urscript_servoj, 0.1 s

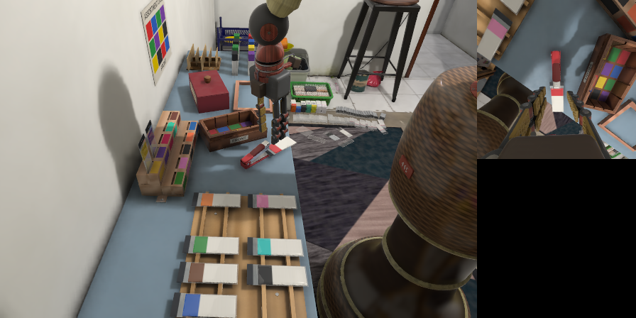R joints 12 26 34 95 -10 29 -44, 519 -130 80, -9 -6 -99, 64 -77 -1, 47. Torso joints 258. Camera 611 536 553, -1 -76 -65, -100 1 0
servoj([0.2181, 0.4539, 0.5936, 1.6668, -0.1682, 0.5048, -0.7635])
rq_move(163)
set_torso([0.258])

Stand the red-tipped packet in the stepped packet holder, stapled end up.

servoj([0.2135, 0.4630, 0.5989, 1.6607, -0.1880, 0.4977, -0.7400])
